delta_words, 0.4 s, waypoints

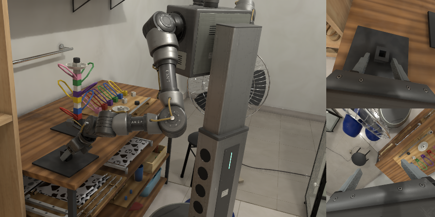R 210 200 1961, 0 100 0, -76 0 -65, 110. L -333 666 1171, -58 77 28, 43 0 90, 60. Base. Camera 703, 3 35 94, 100 -8 0

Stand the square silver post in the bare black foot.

R left 1 L right 20 up 31 near 2 tipaway 1 cw 2 tipleft 1 B500500500
